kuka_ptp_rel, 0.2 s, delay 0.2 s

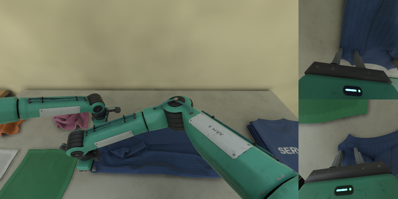R joints 70 -19 -106 81 73 -77 14, 353 255 819, 0 1 -100, 100 1 0, 37. L joints 79 46 -108 101 76 -67 -31, 545 248 818, -1 0 -100, -100 0 1, 38. Torso joints 683. Base. Head 0 46. Camera 136 3 1475, 69 0 -72, 0 -100 0

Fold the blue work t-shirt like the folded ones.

R: PTP_REL {A1 -0.16, A2 -0.02, A3 -0.10, A4 -0.32, A5 -0.05, A6 0.14, A7 -0.24}
L: PTP_REL {A1 -0.07, A2 -0.04, A3 0.00, A4 -0.13, A5 0.01, A6 0.06, A7 -0.08}
